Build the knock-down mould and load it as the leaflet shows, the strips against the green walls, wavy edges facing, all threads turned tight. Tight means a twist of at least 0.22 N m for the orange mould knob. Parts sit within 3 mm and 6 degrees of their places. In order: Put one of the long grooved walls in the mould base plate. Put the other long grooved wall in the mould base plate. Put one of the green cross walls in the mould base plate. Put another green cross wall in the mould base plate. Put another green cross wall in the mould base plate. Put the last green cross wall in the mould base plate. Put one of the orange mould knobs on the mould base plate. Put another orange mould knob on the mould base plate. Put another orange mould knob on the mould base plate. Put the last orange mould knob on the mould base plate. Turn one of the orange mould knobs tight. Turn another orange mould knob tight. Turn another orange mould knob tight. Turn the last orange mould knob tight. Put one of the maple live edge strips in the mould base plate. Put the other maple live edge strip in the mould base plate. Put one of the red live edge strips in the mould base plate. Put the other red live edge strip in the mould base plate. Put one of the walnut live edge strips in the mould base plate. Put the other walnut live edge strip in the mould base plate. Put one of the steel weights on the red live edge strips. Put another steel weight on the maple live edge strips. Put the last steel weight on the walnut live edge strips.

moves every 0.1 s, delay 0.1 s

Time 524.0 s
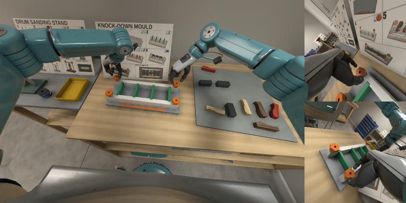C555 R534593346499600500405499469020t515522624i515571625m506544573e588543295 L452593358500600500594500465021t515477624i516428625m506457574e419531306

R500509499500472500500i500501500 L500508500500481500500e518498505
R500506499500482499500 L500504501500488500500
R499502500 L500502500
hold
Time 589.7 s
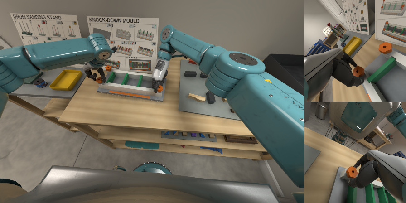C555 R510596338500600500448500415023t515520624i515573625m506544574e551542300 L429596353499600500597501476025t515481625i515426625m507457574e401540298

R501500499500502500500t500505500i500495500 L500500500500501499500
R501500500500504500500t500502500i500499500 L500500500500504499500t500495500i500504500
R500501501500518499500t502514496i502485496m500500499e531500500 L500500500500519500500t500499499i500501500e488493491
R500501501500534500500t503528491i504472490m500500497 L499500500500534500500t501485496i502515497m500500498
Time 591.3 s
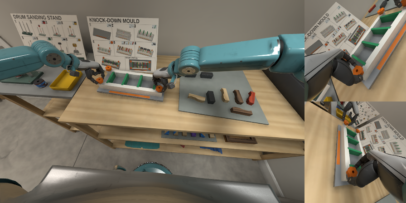C555 R512597339501600500437501577017t514525624i515569625m507544563e592526293 L429596354500600499447499415016t516474624i516431625m507457564e377535274

R498499499500540500500t505515496 L501500500500540500500m500499499e509511513
R498500499501543500500 L501500500500542499500t502477493i503521493
R498500500501548500500e463503511 L501500499500548499500t501478493i504521494
R498499500501553500500t505517496i503484496 L501500499500554500500
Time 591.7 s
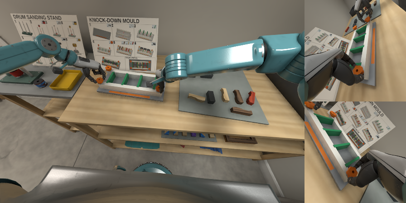C555 R512596338500600500491500600017t514525624i515569625m507545563e584527296 L429596354500600499409500459017t518474624i515431625m507455563e381539280

R498499500500556499500t505520495i503482495e451506509 L501500499501556500500t501476493i504523493
R498499500500555499500t505522494i503481494 L501500499500554500500
R497499500501537499500 L501499499500536500500
Rt506521494 L501499498499515500500
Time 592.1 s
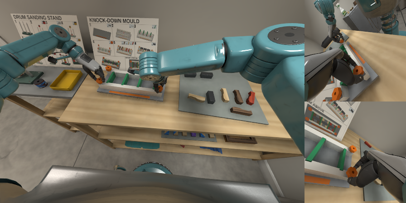C555 R512597338500600499563501578017t513525624i515568625m507545563e566530300 L430597354501600500406501534017t516475624i516432625m507455563e397542295

R498499501501503500500
Li501520493
Rt505516496i502486496 Lt502480495i501516495
R498499502501497500500t502506499i501494499 L500500499500498502500t501492499i501506499
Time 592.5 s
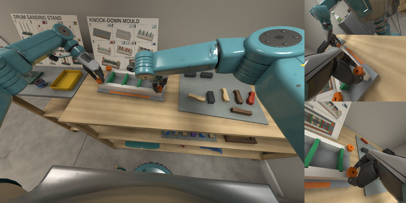C555 R511597338500600500567500574017t513525624i515568625m507545563e563531300 L430596354501600500408501539017t515476624i515432625m507455563e401542298

R497499502501492500500t500499500i500501500 L500500499500493503500t501500500i502500500
R497499502501477501500t500499500 L499500499501477502500t501501500i501499500
R498499502500461501500t500498500i500501500e531489497 L498500500501461501500t501501500i501498500
R499499501500450500500t501498500i500502500 L498500500501449501500t501501500i500497500
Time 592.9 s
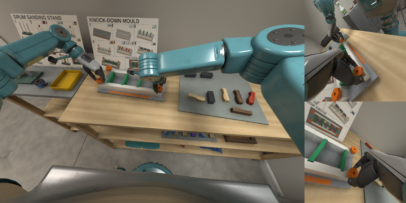C555 R511597339499600500548500588020t512522624i514570625m507545563e566530300 L430597353499600500402499518021t515478625i517430625m507455563e396542295

R500499500500446500500t500497500i500503500 L499500500501445500500t500502500i500497500
R501499500501449500500e541495489 L499500500501448500500e470490465
R500499500501454500500t500499500m500500501 L499500500501453500500
R500500500500457500500t501500500m500499505 L500499500502457499500t500501500m500500501
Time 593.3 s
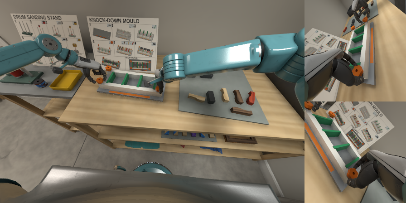C555 R511596339500600501477499597024t513519624i514573625m507545563e583527297 L429597354497600499415497447024t515480625i517427625m507455563e381540280

R500501501500461500500t502500500m500500506e516492493 L500500499502462499500t500501500i500501500m500500502
R501500501500464500500i501500500m500500506 L501499499501465499500m500501503
R500499501500466501500m500500506 L500499500501466499500i499501500m500501504
R500499502500467501500m500499505 L500500500501466500500
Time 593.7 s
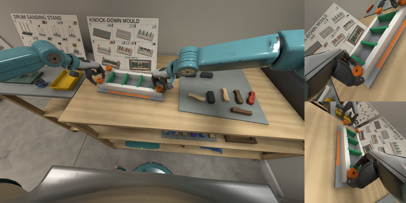C555 R511596338501600500428500570024t514519624i515573625m507544570e590524294 L429596353498600499456499410025t515481625i517427625m507456565e377538274

R500500502500468500500e504522501 L500500500501467500500
R500500501501468500500e502536502 L500500501501467500500
R500500500500464500500e496545503 L500500501500464500500
R500500500500457500500e482544506 L500500500500458500500
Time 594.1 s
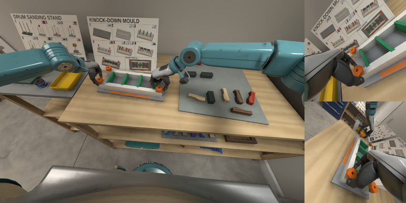C555 R511596339500600501404500529024t515519624i515573625m507543574e592533294 L429596354499600500503500400024t515481625i516427625m507456568e378538277

R500501500500451499500t500501500 L500500500501453500500m500500503
R500501500501447499500 L500500500501448500500
R499500499501446500500 L500500500501446500500i500499500m500500503e535504534
R499501499500451499500 L501500499500451501500m500500503
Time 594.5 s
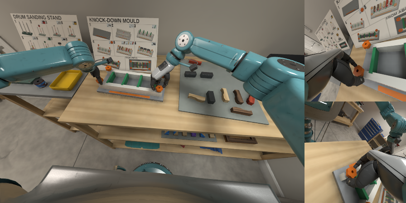C555 R511596339499600500409500459023t515520624i515573625m507543574e580545298 L429596353500600500567501426024t515481625i516427625m507456570e387540287

R499501500501457498500 L501500499500458501500t500499500e532502525
R499500500501465498500 L501501499499465500500m500500502e526497519
R500499500501479498500 L500500500500480500500m500500502
hold
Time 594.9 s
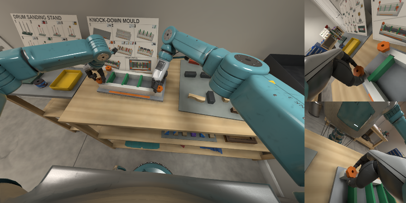C555 R510596338498600500445499416023t515520624i515573625m507543574e555544300 L429596353499600500597501474024t515480625i516426625m507457573e400540297

hold
hold
hold
R501500500t500501500i500499500 Lt500497500i500501500e501496501
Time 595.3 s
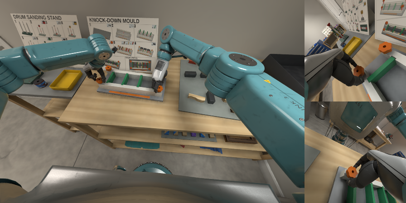C555 R510596339500600500448500415023t515520624i515573625m507543574e551543300 L429596353499600500597501476024t515480625i516426625m507457574e401540298

R502500500500501500500t500505500i500495500 L501500501499501499500t500494500i500505500
R502500500499502500500 Lt500494500e500493500
R500500500499504500500t500504500i499500500 L500500500500504499500t500499500i500505500
R500500501500518499500t501500500i500498500e532500502 L499500500500518500500t501492498i501507499
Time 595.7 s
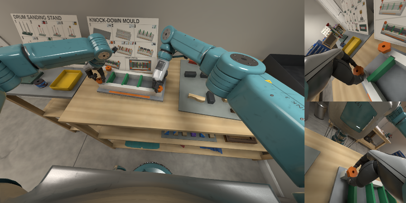C555 R511596338500600500446500416019t515523624i515571626m507543574e552543300 L429596354500600500597500475019t515477625i516429626m507457574e401538299

R500500501501533500500t501514497i502484496m500500499 L499500500500532500500t502478493i502520494m500500497e478493485
R501500499500543500500t502527491i504471490m500500497 L500500500500542500500t502467488i504528489
R501499500500550501500t504536485i506463484 L500500500500550499500t502471490i504526491m500500497
R501499500500553501500t505534487i506466486m500500497e559497487 L500500500500553499500t501472491m500500497
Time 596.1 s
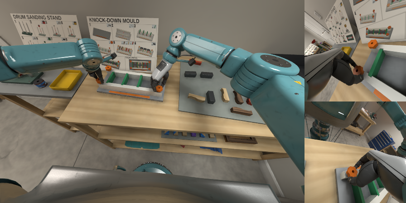C555 R511596339502600500413502451015t514526624i515569625m507543572e570544299 L429596353500600499573500432016t516475624i516431625m507457572e393536293

R500499499500552502500t505533488i506467487m500500497 L500499500500552499500t502473491i503525491m500500497
R500499499500548501500t505530489i505470489m500500497e535477489 L500500500500548499500t502475492i501523492m500500497
R500499499500542501500t504526491i504475491m500500497 L500500500500542499500t503476493i501522493m500500497
R499499499500537501500t504520494i503480494m500500497 L500500500500537499500t503478494i502520494m500500497
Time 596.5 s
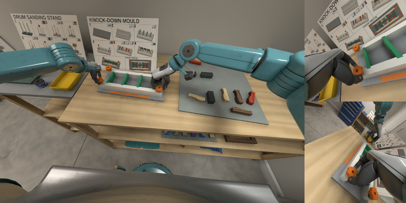C555 R511597339502600500402502522015t514526624i515568625m507543568e590539295 L429597354500600499509499400016t515474624i515431625m507456568e380536280

R499499499500535501500t504515496i503485496m500500497e504472497 L500500500500535500500t502480495i503518495m500500497
R499499498500535501500t504513497i502488497m500500497 L500500500500535500500t501482495i503517495m500500497
R498499498500536501500t504512497i502489497m500501498e494483501 L500500500500536499500t500483496i502516496m500499498
R498499499500537501500t504515496i501486496m500501498 L500500500500536499500i502515496m500499498
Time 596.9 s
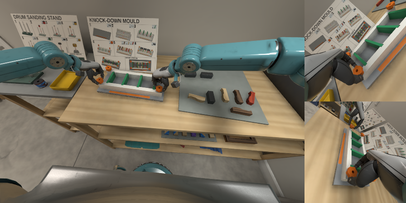C555 R512597339501600499426501568016t514525624i515569625m507544564e593529293 L429597354500600499459499409016t516475625i515431625m507456564e377536275

R498499499501538500500t505520495i503482495m500501499 L500500500500538500500
R498499499501540500500t505523493i503479493e480501508 L501500500500541500500t501484495
R497499500501542500500t505525492i504477492 L501500500500543500500t501484496e514516519
R497499500501548500500 L501500499500548500500
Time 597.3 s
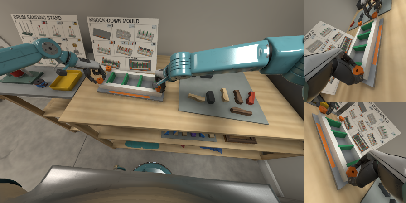C555 R512597339500600499474501597016t514525624i515568625m507545563e587528295 L429597354499600499416499445017t515475625i515431625m507455563e379537278

R497499500501553500500t506526492i504477493e455504511 L501500499500553499500t500481495i502517495
R497499501500556500500 L501500499500557499500t501480495i503518495
R498499501500555499500t507525492 L501500499500555500500
R498499501501537499500t508523493i503479493e465507503 L501499499499537501500
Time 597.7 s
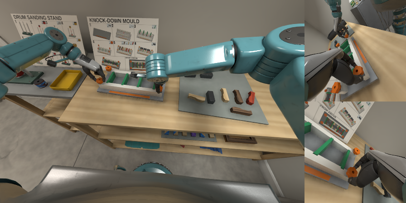C555 R512597338499600499549501587016t512525624i515568625m507545563e571530300 L429597354501600501402501519017t515475625i515431625m507455563e392543291

Rt508521494i502482495 L501499499499515501500
Rt508519495i502484495
Rt508518495i503485496 Lt502481495i501516496
Rt506514497i502488497 Lt502485496i501512497
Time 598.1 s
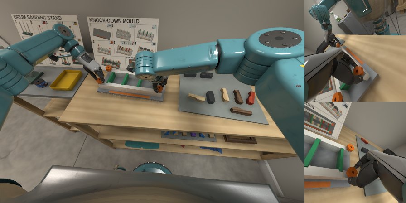C555 R512597338500600500567500574017t513525624i515568625m507545563e563532301 L430597354501600500408501540017t514476625i516432625m507455563e401543298

R497499503501498500500t502505499i501495499 L501500499499498501500t501494499i501505499
R496499504501493500500t499500500i499500500 L501500499499494502500t500501500i501500500
R497499504500478500500t500499500i500501500 L500500499500478502500i500498500
R498499502500461500500t501499500i500501500 L499500500500461501500t501500500i500497500e461497471
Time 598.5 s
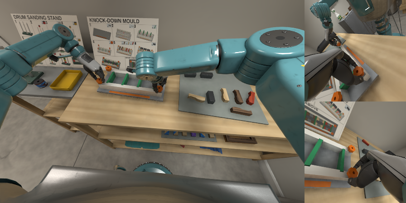C555 R511597339500600500561500580020t511522624i514570625m507545563e563532300 L430597354499600499406500533021t514479625i516431625m507455563e400543298

R499499500500450500500t502499500i500502500e543490494 L498500499500449501500t501501500i500497500
R501499500500445500500t501497500i500504500 L499500499501445501500t501503500i500497500
R501499501501447500500i500503500e543495489 L500500499501448500500i500497500
R501499501501452500500 L500499500501452499500
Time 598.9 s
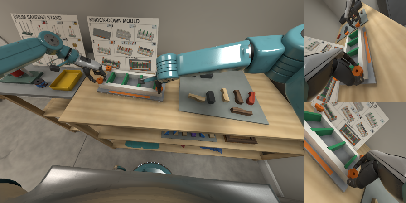C555 R510596339500600500493500600024t513519624i514573625m507545563e579528298 L429597354498600499407497463024t514480625i516427625m507455563e384541284

R500500500500456500500e524495491 L499500500501456500500i500500499m500501503
R500500500500460500500e515490493 L500500499501461500500i499501500m500501506
R500499501500463501500m500499502 L501499499501464499500t500500499
R501499502500465501500t501501500m500499506 L500500500501465499500m500500506
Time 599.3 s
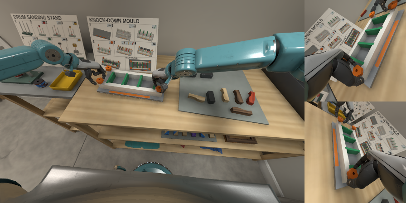C555 R510596339501600500436500577025t513518624i514573625m507545563e590526294 L429597353498600499446498416025t514481625i516426625m507457567e377538275

R501500502500466500500i501500500m500498507 L500500500501465500500t501499500m499500505
R500500502500467500500t501501500m500500506 L500500500501466500500m499500504
R499500500500466500500e500536502 L500500501501466500500
R500500500500462500500e492543504 L500500501500462500500m500500501
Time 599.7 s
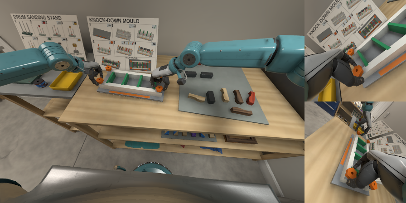C555 R510596339501600500407501538024t514519624i515573625m507543571e591529294 L429597353499600499493499400024t515480625i515426625m506457573e378538275

R501501500500456500500 L500500501500456501500
R500501500500450500500t500501500 L500500500500450501500m500500501
R499500500501445500500m499500502 L500500500501446501500
R499500499501447500500 L500500500500448501500e535505533
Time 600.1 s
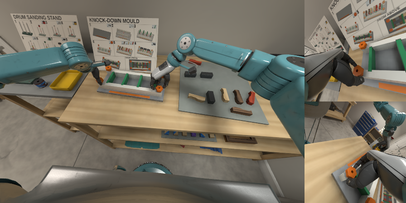C555 R510596339500600500404500473024t515519624i515573625m507544571e583543297 L429596353500600499556500417024t515480625i515426625m506457573e385540285

R499501499501454499500m500500502 L500500500500455501500
R500500500501460498500 L500500499500460501500e529500522
R500499500501468498500m500500501 L501501498500468500500e523495517
R500499500501483498500 L501500500500483500500
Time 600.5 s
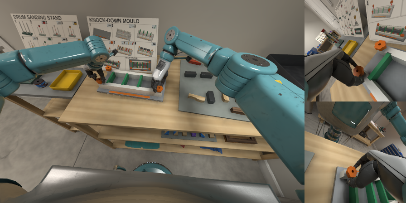C555 R510596339498600500440499420024t515519624i515574625m506544574e559544300 L429597353499600500594501467024t515480625i515426625m506457574e398541296

Rt501500500
hold
hold
R500500500500500499500t500505500i500496500 Lt500495500i500505500
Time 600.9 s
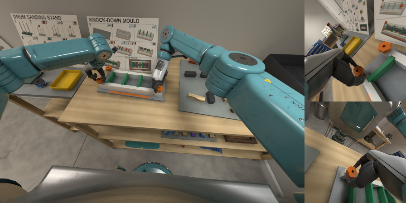C555 R510596339500600500447500415024t515519624i515574625m506543574e551542300 L429596353499600500597501476024t515480625i515426625m506457574e401540298

R501501499i500495500 L499500500t500494500e500494500
R502501499t500505500i500495500 L499499500500501499500t500494500i500506500e498491499
R502501500500504499500t500500499i500499500 L500499500500504499500t500493498i501506498e498492499
R501501501500517499500t501512497i501487497m500500499 L500500500500517500500t501481495i502518495m500500498e488494492
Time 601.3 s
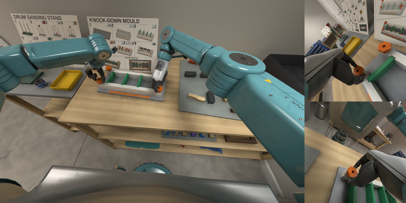C555 R511596339500600500447500415019t515523624i515571626m506543574e551543300 L429596353500600500597500475019t515477625i515430626m506457574e401538299

R501500500500532500500t503525492i504474491m500500497 L500500500500531500500t502471490i504527490m500500497
R501500500501542501500t504537485i506462483e566503498 L500499500500541500500t502470489i504529489m500500497
R501499500501550501500m500500497 L500499501500549499500t502470489m500500497
R501499500500553501500t506536485m500500497 L500499501500552499500m500500497
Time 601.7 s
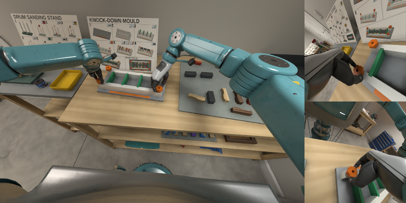C555 R511597339502600501414502450014t513526623i516569625m506543571e569544300 L429597353499600499574500433016t515475624i514431625m506457571e393536293

R501499499500551502500t507534486i505465485m500500497e548488487 L500499501500550499500t503472490i505528490m500500497
R500499499500548502500t507532488i504468487m500500497e535475489 L501499500500547499500t503474491i505526491m500500497
R500499499500543502500t507528490i504472490m500500497 L501499500501542499500t502476492i504524492m500500497
R499499498500537502500t506524492i501477492m500500497 L501499500500537499500t502478493i504522493m500500497
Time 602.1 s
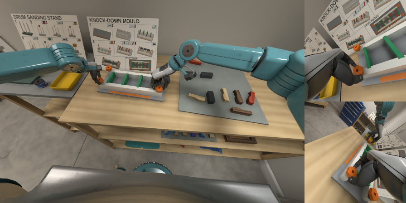C555 R511597339502600501402502520015t512526624i519568625m506544567e590539295 L429597354499600499512499401016t515475624i515431625m506457567e381536280

R499499498500534501500t508521494i499479493m500500497 L502499500500534500500t502479494i503521494
R499499498500534501500t508520495i499481494e496472500 L501500499500533500500t502480494i504520494m500499498
R499499498500535501500t507518495i502483495m500501498 L501500499500534499500t502481494i503520494
R498499498500536501500t505517496i501485496 L501500499499535499500i503520494m500499499
